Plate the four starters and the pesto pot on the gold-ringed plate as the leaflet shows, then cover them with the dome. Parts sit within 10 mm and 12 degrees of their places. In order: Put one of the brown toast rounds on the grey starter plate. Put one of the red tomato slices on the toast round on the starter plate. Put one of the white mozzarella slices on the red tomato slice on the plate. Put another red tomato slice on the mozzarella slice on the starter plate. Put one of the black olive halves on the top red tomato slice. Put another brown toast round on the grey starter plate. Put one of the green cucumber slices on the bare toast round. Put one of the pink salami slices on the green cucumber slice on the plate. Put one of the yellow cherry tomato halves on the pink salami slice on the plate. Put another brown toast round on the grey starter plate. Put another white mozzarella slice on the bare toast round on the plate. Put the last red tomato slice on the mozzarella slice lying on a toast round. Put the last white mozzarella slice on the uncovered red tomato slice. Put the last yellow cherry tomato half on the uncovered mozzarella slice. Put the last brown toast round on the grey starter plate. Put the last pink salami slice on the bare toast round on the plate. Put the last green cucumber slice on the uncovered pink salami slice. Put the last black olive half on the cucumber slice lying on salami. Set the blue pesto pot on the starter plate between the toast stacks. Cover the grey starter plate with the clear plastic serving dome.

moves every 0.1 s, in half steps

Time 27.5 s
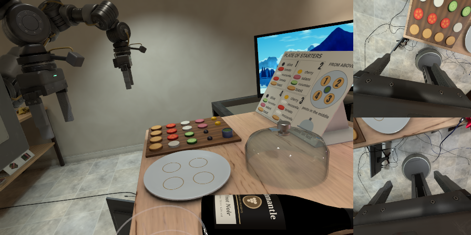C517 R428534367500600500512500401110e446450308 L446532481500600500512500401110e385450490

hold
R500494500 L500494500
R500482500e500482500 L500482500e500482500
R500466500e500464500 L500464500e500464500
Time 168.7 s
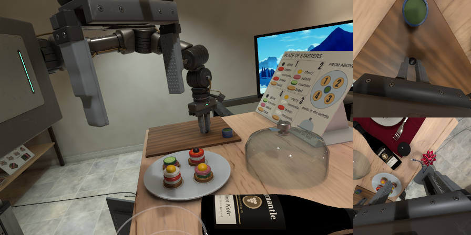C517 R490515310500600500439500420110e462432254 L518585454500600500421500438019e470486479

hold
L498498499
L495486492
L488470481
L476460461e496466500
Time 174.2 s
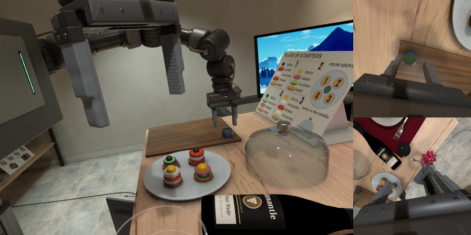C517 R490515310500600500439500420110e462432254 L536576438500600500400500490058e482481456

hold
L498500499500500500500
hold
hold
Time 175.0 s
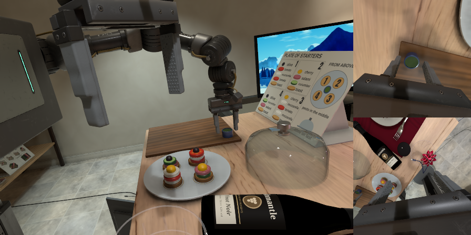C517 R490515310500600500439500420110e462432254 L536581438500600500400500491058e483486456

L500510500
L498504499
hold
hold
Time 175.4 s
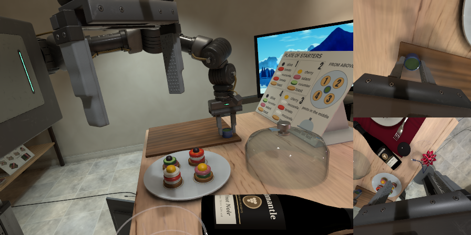C517 R489515310500600500439500420110e462432254 L536582438500600500400500491039e483487456

hold
L498498499
L494486493
L487472484
L472460466
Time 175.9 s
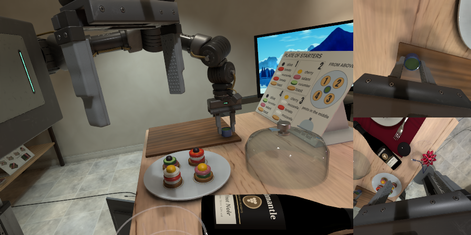C517 R490515310500600500439500420110e462432254 L535580436500600500400500491039e483485457

L457454448
L446458433
L438462426e496468500
L432466418e498472495
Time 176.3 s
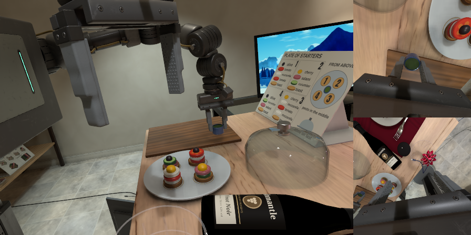C517 R489515310500600500439500420110e462432254 L526572426500600500400500491039e481478459

L430470417e501476485
L430478417e505484481
L429482414e509486469
L429488414
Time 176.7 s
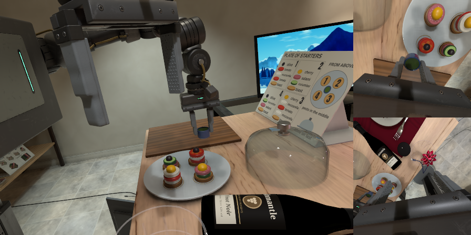C517 R490515310500600500439500420110e462432254 L512567409500600500400500491039e482474455

L429492414e512484449
L438498424e511476442
L448504438
L463506456
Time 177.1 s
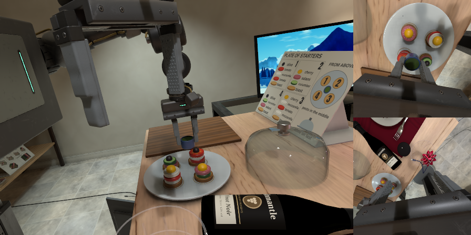C517 R490515310500600500439500420110e462432254 L498566391500600500400500491039e484471444

L477508475
L490506488
hold
hold
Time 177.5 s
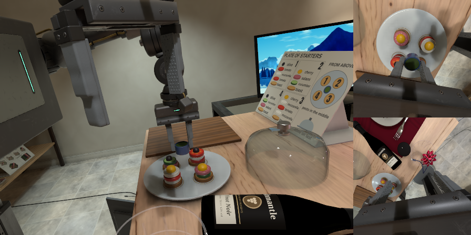C517 R490515310500600500439500420110e462432254 L495567388500600500400500491039e485472442

hold
L501536498
L502572494501500498500
L501578496
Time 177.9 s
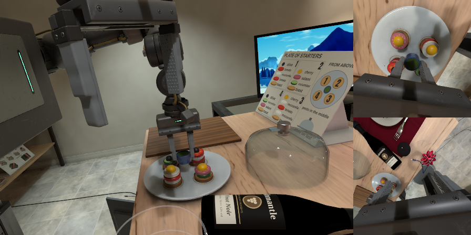C517 R489515310500600500439500420110e462432254 L495576387500600501400500491039e486477440

L501558498
L498534499498500499500
L498518499
L500508500
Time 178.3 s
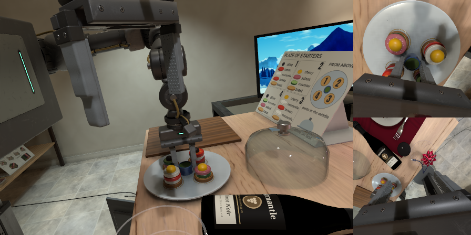C517 R490515310500600500439500420110e462432254 L495583387500600500400500491039e487484439

L500504500500500500510
L500502500
hold
hold
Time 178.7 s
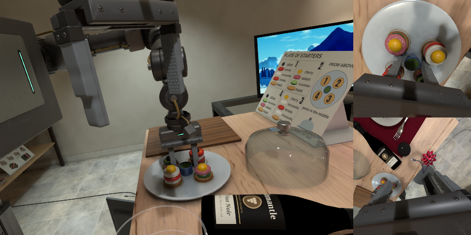C517 R490515310500600500439500420110e462432254 L495583387500600500400500491049e487485439

hold
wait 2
L502482501e498480499
L504462500
L515440499498496499500
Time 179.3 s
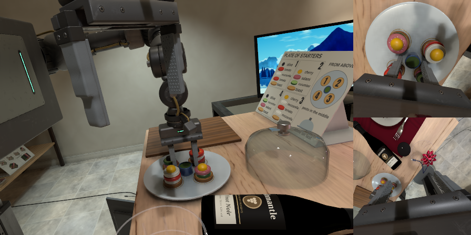C517 R490515310500600500439500420110e462432254 L496580387500600500400500491049e487481439

L528428500497490497500
L548420498493478495500
L565420496489468494509
L582426496486462493500e488460515
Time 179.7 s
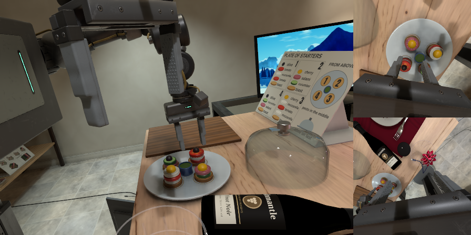C517 R489515310500600500439500420110e462432254 L504564386504600495403503477049e485472443

L591436495486460493500
L596446495486460493500
L600452494486462491500
L604460496486462491500
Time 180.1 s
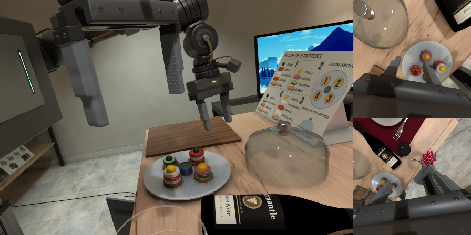C517 R490515310500600500439500420110e462432254 L521554385510599488412503453058e484468443

L608468495486460491500
L611478494486460491500
L612486492486462491500
L598498494488466491500e510518450
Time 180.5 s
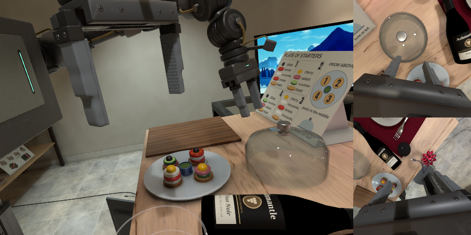C517 R490515310500600500439500420110e462432254 L544547384520597483428502430058e486470436

L581508494490472492500
L554512492494480493500
L532516495496486494500
L513514499
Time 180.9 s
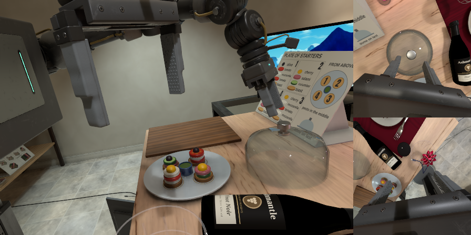C517 R490515310500600500439500420110e462432254 L559549383527594481443500418058e487475428

L504506500
hold
hold
L498500499
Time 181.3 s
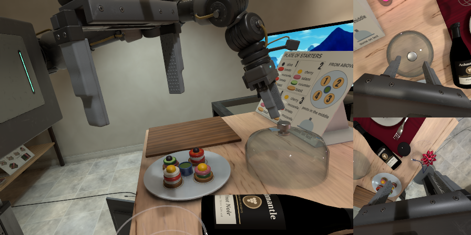C517 R490515310500600500439500420110e462432254 L559550383528594481444500417058e487475428

L503510499
L508526496
L512542492500498500500
L514546490
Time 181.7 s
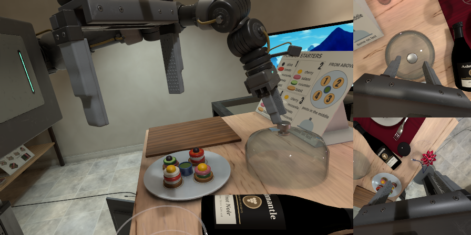C517 R489515310500600500439500420110e462432254 L560553382528594481444500417058e488479425

L512540492
L509528493
L503516497500500500466
L503506499
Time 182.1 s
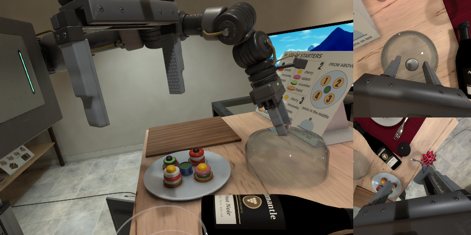C517 R490515310500600500439500420110e462432254 L563561380528594481444500417058e488484421

L500502500
hold
L500500500
hold
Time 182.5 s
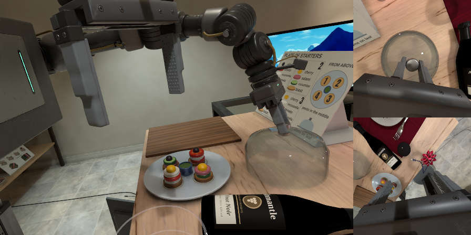C517 R490515310500600500439500420110e462432254 L563561381528594481444500417031e488484421

L496490499
L491474501500500500492
L473456503
L449444507
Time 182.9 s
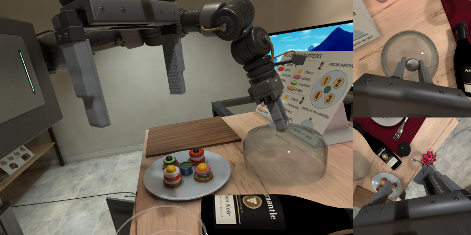C517 R490515310500600500439500420110e462432254 L561557380528594481444500417031e488481425

L423440508e485446586
L402444511e481452591
L391454511e477458585
L388464510e477468575
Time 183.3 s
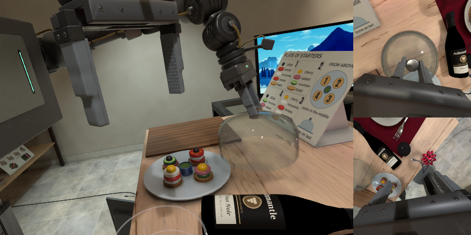C517 R490515310500600500439500420110e462432254 L543546382529594481444501417031e485471442

L383472510e478476566
L383476510e477476557
L383482510e479478546
L381488511e481478535
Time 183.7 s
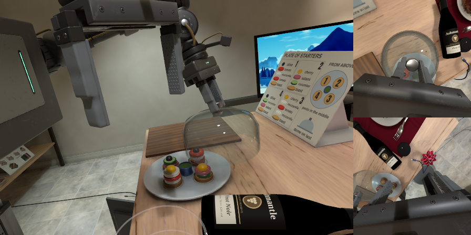C517 R490515310500600500439500420110e462432254 L519541384529594481444500417031e480466454

L388496510
L401502508e487482517
L427508507e490478505
L449510505e493480502
